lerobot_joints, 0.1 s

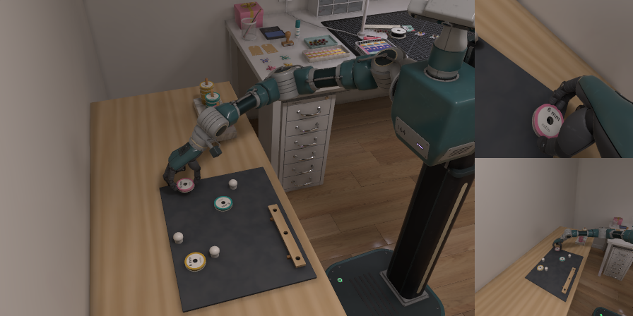R joints 58 47 -59 82 47 -60 36, 675 -261 47, 2 1 -100, 100 -5 2, 50, tips 15 12 124, 24 77 125, 6 78 125, -10 40 62, -21 40 56. Torso joints 657. Base. Camera 825 700 948, -25 -72 -64, -94 34 -3
{"j1.pos": 57.7, "j2.pos": 47.1, "j3.pos": -58.9, "j4.pos": 81.5, "j5.pos": 46.8, "j6.pos": -60.4, "j7.pos": 36.2, "grip.pos": 52, "thumb_x.pos": 15.1, "thumb_y.pos": 12.2, "thumb_z.pos": 124.1, "index_x.pos": 23.6, "index_y.pos": 77.2, "index_z.pos": 125.1, "middle_x.pos": 6.5, "middle_y.pos": 77.6, "middle_z.pos": 125.2, "ring_x.pos": -9.8, "ring_y.pos": 40.0, "ring_z.pos": 61.6, "little_x.pos": -21.3, "little_y.pos": 39.7, "little_z.pos": 55.6, "t1.pos": 656.8, "forward.pos": 0.0, "left.pos": 0.0, "turn_left.pos": 0.0}

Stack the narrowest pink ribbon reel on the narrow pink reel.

{"j1.pos": 57.6, "j2.pos": 52.1, "j3.pos": -57.2, "j4.pos": 85.9, "j5.pos": 49.9, "j6.pos": -62.0, "j7.pos": 34.9, "grip.pos": 37, "thumb_x.pos": 15.0, "thumb_y.pos": 19.9, "thumb_z.pos": 123.5, "index_x.pos": 23.1, "index_y.pos": 73.4, "index_z.pos": 124.6, "middle_x.pos": 6.5, "middle_y.pos": 73.8, "middle_z.pos": 124.5, "ring_x.pos": -9.9, "ring_y.pos": 40.0, "ring_z.pos": 59.7, "little_x.pos": -21.3, "little_y.pos": 40.7, "little_z.pos": 53.6, "t1.pos": 656.8, "forward.pos": 0.0, "left.pos": -0.2, "turn_left.pos": 0.0}
